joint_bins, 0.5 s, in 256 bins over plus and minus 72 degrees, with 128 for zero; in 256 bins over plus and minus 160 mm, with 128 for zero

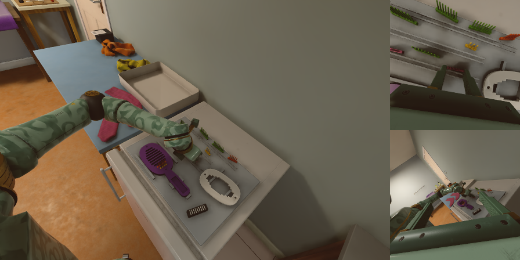R joints 21 56 20 128 -70 70 -29, 384 -195 335, 31 95 -5, 87 -30 -39, 110. L joints 83 45 -81 106 -158 103 42, 551 262 30, 40 11 -91, 25 -97 0, 39. Torso joints 276. Camera 300 -51 613, 42 53 -74, 84 -54 10

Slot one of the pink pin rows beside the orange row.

128 128 128 128 128 128 128 255 130 128 128 129 129 129 127 73 128
